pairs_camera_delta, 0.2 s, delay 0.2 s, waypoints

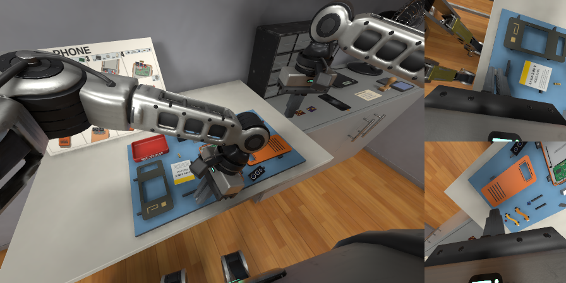R 223 -83 441, 0 67 74, -100 2 -1, 0. L -31 138 383, -47 74 47, -43 -66 61, 6. Base. Head -15 47. Camera 409, 0 -68 -74

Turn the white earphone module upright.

R: position x=+0 y=+0 z=-1 grip=+1 | L: position x=+0 y=+5 z=+5 rotation rx=+0.4 ry=+0.4 rz=-0.3 grip=-1 | base forward=+0 left=+0 turn_left=+0.0 | head pan=-0.1 tilt=+0.0
